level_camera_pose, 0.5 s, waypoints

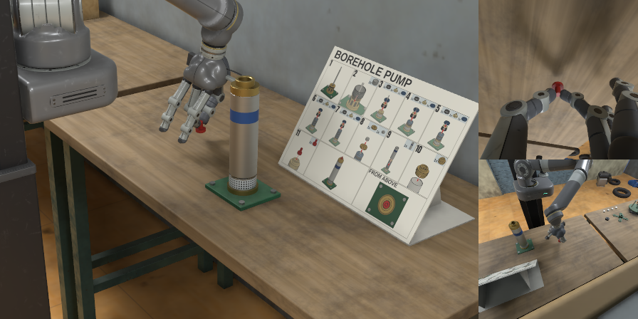R -81 743 1756, -17 98 12, -59 0 -81, 5, tips 0 -16 175, 30 101 173, 0 12 178, -30 100 174. Base. Camera 806, 1 44 90, 100 -2 0
R480686689483598512441500419005t500500500i500500500m500500500r500500500 B500500500

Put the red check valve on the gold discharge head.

R485663673483598513441500419000t500522489i500494503m500466481r500496502
